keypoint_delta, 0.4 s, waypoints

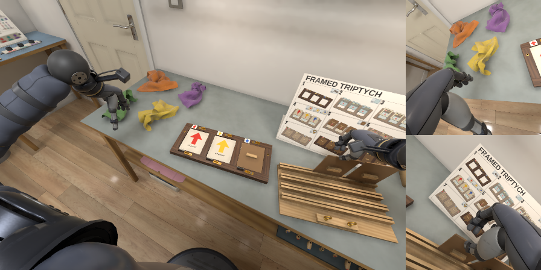R 455 448 316, 4 98 17, 24 -18 95, 20, tips 15 30 124, 24 64 126, 6 65 126, -10 41 66, -21 39 60. L -280 386 423, 1 99 -15, 6 -15 -99, 96, tips 15 12 123, 21 -106 124, 4 -106 125, -13 -107 122, -28 -104 102. Base. Camera 613, 0 75 66, 100 0 0

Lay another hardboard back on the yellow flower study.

R500522500501499504499501495t501503499i500497499m500497499r500500499l499500499 L500500500 B500500500
